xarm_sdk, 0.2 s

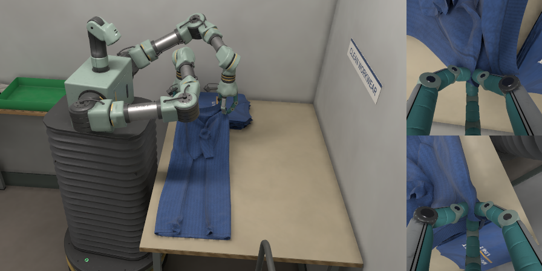R 330 133 1010, 0 -1 -100, -57 82 -1, 4, tips 0 -14 145, 7 1 147, -9 3 146. L 517 155 1010, 0 0 -100, -79 62 0, 3, tips 0 4 146, 10 -7 144, -9 -9 147. Base. Camera 658 -1330 1936, -13 80 -58, 98 18 4
right.set_servo_cartesian([329.8, 132.6, 1010.1, -179.6, -0.2, -145.5])
right.set_gripper_position(26)
right.move_thumb(0.0, -14.2, 144.6)
right.move_index(6.6, 0.7, 146.7)
right.move_middle(-9.4, 2.6, 146.1)
left.set_servo_cartesian([517.1, 155.3, 1010.3, 179.8, 0.2, -128.0])
left.set_gripper_position(19)
left.move_thumb(0.0, 4.3, 146.4)
left.move_index(10.2, -6.9, 144.0)
left.move_middle(-8.5, -8.7, 147.1)
base.move(0.0, 0.0, 0.0)

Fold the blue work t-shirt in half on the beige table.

right.set_servo_cartesian([330.7, 123.3, 1031.9, -179.7, -0.3, -145.1])
right.set_gripper_position(158)
right.move_thumb(0.0, 7.0, 131.9)
right.move_index(-26.8, -15.8, 117.5)
right.move_middle(22.8, -13.2, 119.1)
left.set_servo_cartesian([518.0, 144.9, 1031.8, 179.8, 0.2, -128.0])
left.set_gripper_position(168)
left.move_thumb(0.0, -21.8, 128.0)
left.move_index(-15.4, 9.2, 123.9)
left.move_middle(23.3, 13.0, 118.5)
